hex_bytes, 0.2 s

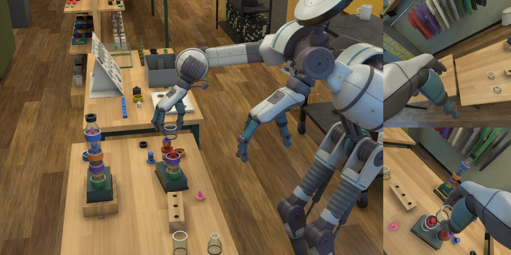R -93 859 1689, 0 100 0, -88 0 -47, 43, tips 21 25 153, 33 88 155, 9 88 155. L 188 621 1106, -1 100 -1, 90 1 43, 119, tips 22 14 152, 30 -130 154, 6 -130 154. Base. Camera 1123, 0 45 89, 100 1 0

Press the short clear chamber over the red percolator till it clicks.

85E7F48EC8017F87F3C3D80C7F97FF80C7FF8037F47F27F6800800800800800800000800800800800800800800800800800800800
